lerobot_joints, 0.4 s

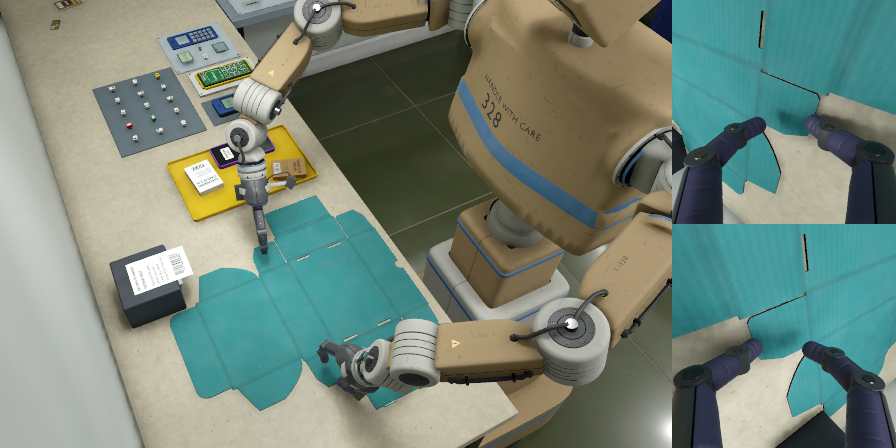R joints 87 26 -118 60 -33 28 62, 527 -185 29, 13 51 -85, 21 83 52, 35, tips 0 -28 146, 0 24 146. L joints 78 24 -96 61 -49 14 55, 520 139 29, 15 -50 -85, -24 82 -52, 35, tips 0 27 146, 0 -24 147. Torso joints 504. Base. Camera 747 568 1053, -29 -56 -78, -90 44 2
{"right_j1.pos": 86.6, "right_j2.pos": 26.1, "right_j3.pos": -118.4, "right_j4.pos": 60.4, "right_j5.pos": -32.8, "right_j6.pos": 28.1, "right_j7.pos": 61.9, "right_grip.pos": 28, "right_thumb_x.pos": 0.0, "right_thumb_y.pos": -27.6, "right_thumb_z.pos": 146.4, "right_index_x.pos": 0.0, "right_index_y.pos": 24.4, "right_index_z.pos": 146.3, "left_j1.pos": 78.1, "left_j2.pos": 24.2, "left_j3.pos": -96.1, "left_j4.pos": 61.0, "left_j5.pos": -48.7, "left_j6.pos": 13.6, "left_j7.pos": 55.1, "left_grip.pos": 27, "left_thumb_x.pos": 0.0, "left_thumb_y.pos": 27.1, "left_thumb_z.pos": 146.3, "left_index_x.pos": 0.0, "left_index_y.pos": -24.1, "left_index_z.pos": 146.7, "t1.pos": 503.7, "forward.pos": 0.0, "left.pos": 0.0, "turn_left.pos": 0.0}

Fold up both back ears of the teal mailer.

{"right_j1.pos": 87.5, "right_j2.pos": 26.7, "right_j3.pos": -117.5, "right_j4.pos": 62.5, "right_j5.pos": -33.6, "right_j6.pos": 27.5, "right_j7.pos": 62.5, "right_grip.pos": 29, "right_thumb_x.pos": 0.0, "right_thumb_y.pos": -27.4, "right_thumb_z.pos": 147.2, "right_index_x.pos": 0.0, "right_index_y.pos": 24.7, "right_index_z.pos": 146.1, "left_j1.pos": 78.7, "left_j2.pos": 24.4, "left_j3.pos": -95.3, "left_j4.pos": 62.5, "left_j5.pos": -49.4, "left_j6.pos": 13.2, "left_j7.pos": 56.1, "left_grip.pos": 28, "left_thumb_x.pos": 0.0, "left_thumb_y.pos": 28.3, "left_thumb_z.pos": 147.2, "left_index_x.pos": 0.0, "left_index_y.pos": -24.7, "left_index_z.pos": 146.6, "t1.pos": 503.3, "forward.pos": 0.0, "left.pos": 0.0, "turn_left.pos": 0.0}
